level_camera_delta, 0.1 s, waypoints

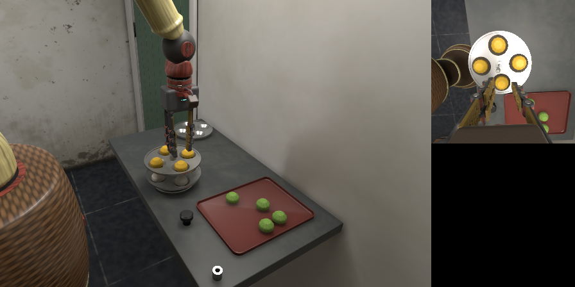R -86 408 713, -1 100 0, 85 0 52, 38. Base. Camera 1323, 2 49 87, 100 -4 0

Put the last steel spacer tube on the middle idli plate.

R526499449499501499500 B501501500
